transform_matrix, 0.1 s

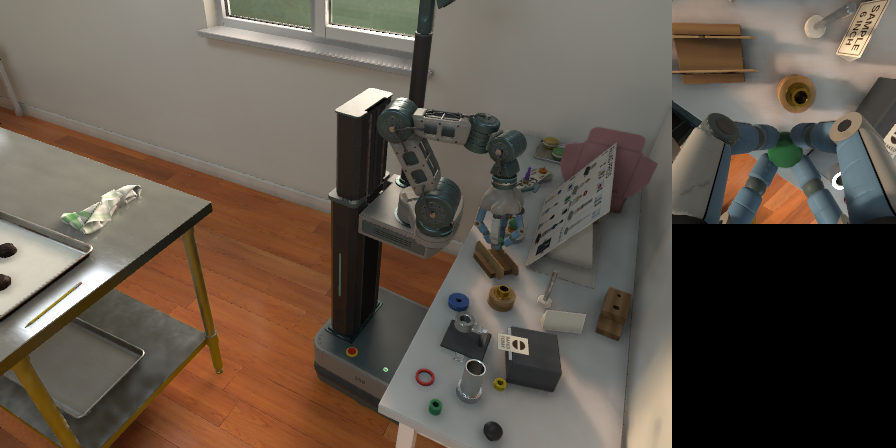R 355 -149 196, 15 -8 -99, 7 -99 9, 24, tips 0 -19 156, 21 0 156, 0 23 157, -21 0 157. Base. Camera 542 -1236 1017, -43 67 -61, 84 55 0
matrix: 0.986 0.067 0.151 0.355 0.080 -0.994 -0.080 -0.149 0.144 0.091 -0.985 0.196; gripper: 0.024; thumb: 0.000 -0.019 0.156; index: 0.021 0.000 0.156; middle: 0.000 0.023 0.157; ring: -0.021 0.000 0.157
base: 0.000 0.000 0.000

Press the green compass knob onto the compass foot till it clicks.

matrix: 0.980 0.091 0.179 0.360 0.099 -0.994 -0.038 -0.090 0.174 0.055 -0.983 0.204; gripper: 0.009; thumb: 0.000 0.006 0.139; index: -0.020 0.001 0.126; middle: 0.000 -0.019 0.126; ring: 0.021 0.001 0.125
